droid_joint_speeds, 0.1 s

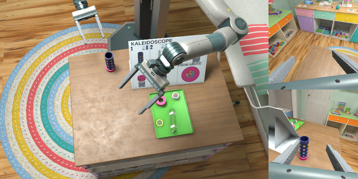R joints 13 20 -41 127 -141 56 -10, 477 88 200, 39 83 -41, 90 -43 -1, 90. L joints 20 75 -7 109 -107 58 13, 647 522 380, 74 -17 -64, -18 -98 5, 128. Torso joints 814. Base. Camera 929 808 1395, -29 -28 -92, -67 74 -1

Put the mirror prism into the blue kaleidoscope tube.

[-0.19, -0.14, -0.20, -0.43, -0.11, -0.42, -0.32, 0.30, 0.30, -0.13, -0.44, -0.56, 0.29, 0.60, -1.05, 0.00, 0.000, 0.000, -0.001, 0.01]
